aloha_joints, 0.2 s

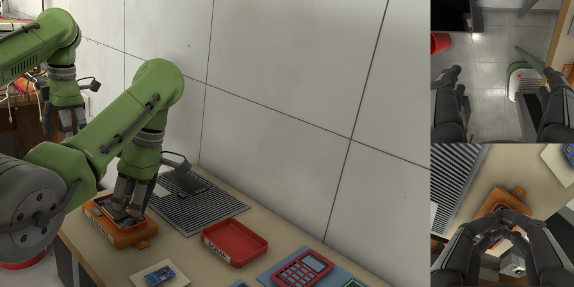R joints -25 -19 76 52 132 145 -67, 421 3 792, -12 12 -99, -79 -61 2, 0, tips 18 -4 146, 18 6 147, -18 4 145, -18 -4 145. L joints 17 -38 94 55 57 -144 130, 421 299 826, 0 0 -100, 0 -100 0, 126, tips 18 74 147, 18 -74 147, -18 -74 147, -18 74 147. Torso joints 613. Base. Camera 103 -520 1205, 65 65 -40, 73 -67 10
[0.289, -0.663, 1.646, 0.954, 0.992, -2.511, 2.274, 1.00, 0.018, 0.074, 0.147, 0.018, -0.074, 0.147, -0.018, -0.074, 0.147, -0.018, 0.074, 0.147, -0.432, -0.338, 1.329, 0.901, 2.305, 2.527, -1.173, 0.00, 0.018, -0.004, 0.146, 0.018, 0.006, 0.147, -0.018, 0.004, 0.145, -0.018, -0.004, 0.145, 0.613, 0.000, 0.000, 0.000]

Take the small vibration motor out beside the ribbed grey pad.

[0.289, -0.663, 1.646, 0.954, 0.992, -2.510, 2.274, 1.00, 0.018, 0.074, 0.147, 0.018, -0.074, 0.147, -0.018, -0.074, 0.147, -0.018, 0.074, 0.147, -0.432, -0.342, 1.350, 0.891, 2.291, 2.544, -1.185, 0.00, 0.018, 0.031, 0.119, 0.018, -0.042, 0.103, -0.018, -0.041, 0.104, -0.018, 0.041, 0.104, 0.613, 0.000, 0.000, 0.000]
